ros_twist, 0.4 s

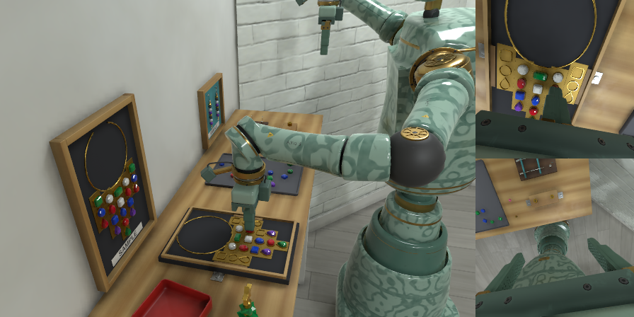R 331 -102 301, 0 0 -100, 0 -100 0, 110. L 449 470 37, 0 1 -100, 0 -100 -1, 0. Base. Camera 301 1080 558, 23 -84 -49, -97 -25 -4

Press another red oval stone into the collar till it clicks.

right_twist: {linear: {x: 0.000, y: 0.000, z: 0.000}, angular: {x: 0.00, y: 0.00, z: 0.00}}
right_gripper: {position: 0.110}
left_twist: {linear: {x: 0.001, y: 0.002, z: -0.005}, angular: {x: 0.00, y: 0.00, z: 0.00}}
left_gripper: {position: 0.000}
cmd_vel: {linear: {x: 0.000, y: 0.000}, angular: {z: 0.000}}
